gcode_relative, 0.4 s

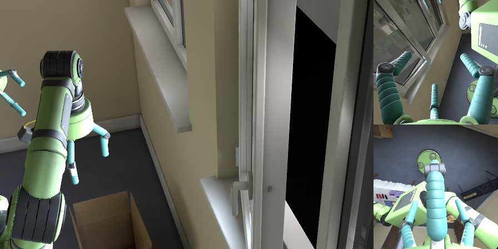R 208 -282 1528, 0 0 -100, 0 -100 0, 102. L 378 79 1475, -24 -94 -22, -97 24 5, 102. Camera -532 -1016 2318, 69 44 -57, 51 -86 -5

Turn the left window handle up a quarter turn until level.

T1 G91 G1 X13.7 Y-12.7 Z-16.0 A-3.7 B-2.2 C-1.4 S102.0
